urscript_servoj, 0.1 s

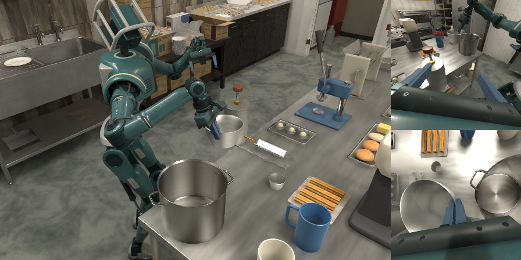R joints 66 88 -39 107 -93 95 46, 417 -477 281, 39 -6 -92, -46 -88 -14, 3. L joints 45 37 -17 119 -75 75 -38, 404 76 326, 9 -95 -32, -97 -1 -23, 110. Torso joints 438. Camera 297 -1434 925, 3 84 -54, 100 -4 -1
servoj([1.1487, 1.5358, -0.6754, 1.8633, -1.6308, 1.6663, 0.8110]) # right
rq_move(249) # right
servoj([0.7820, 0.6524, -0.2925, 2.0760, -1.3075, 1.3019, -0.6549]) # left
rq_move(0) # left
set_torso([0.438])

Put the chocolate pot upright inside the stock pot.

servoj([1.1479, 1.6570, -0.6629, 1.7932, -1.5563, 1.6435, 0.6342]) # right
rq_move(254) # right
servoj([0.7821, 0.6529, -0.2923, 2.0768, -1.3079, 1.3019, -0.6542]) # left
